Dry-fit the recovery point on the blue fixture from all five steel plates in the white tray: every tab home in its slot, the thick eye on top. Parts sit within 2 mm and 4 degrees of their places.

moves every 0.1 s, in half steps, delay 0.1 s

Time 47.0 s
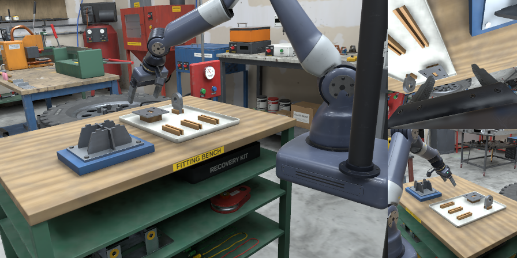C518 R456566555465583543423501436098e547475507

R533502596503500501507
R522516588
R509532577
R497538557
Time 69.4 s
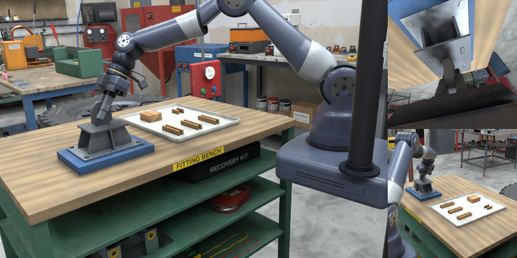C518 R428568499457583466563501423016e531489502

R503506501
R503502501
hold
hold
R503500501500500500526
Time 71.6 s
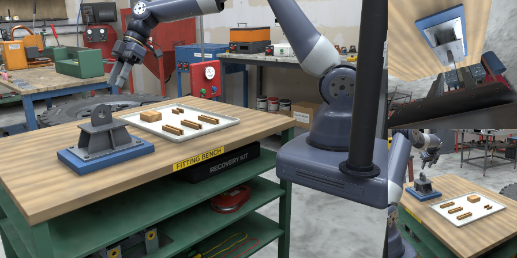C518 R441545509457583466563501422042e545476504

hold
R503498501
hold
hold
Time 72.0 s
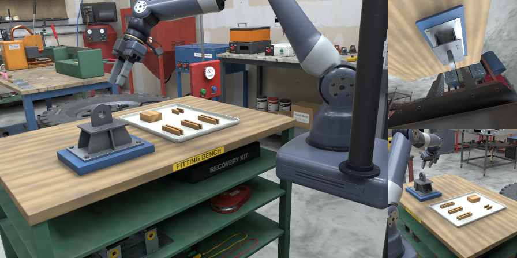C518 R441545509457583466563501422042e545476504

hold
hold
hold
hold
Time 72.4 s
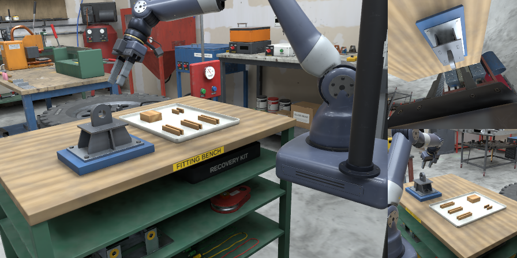C518 R441545509457583466563501422042e545476504

done
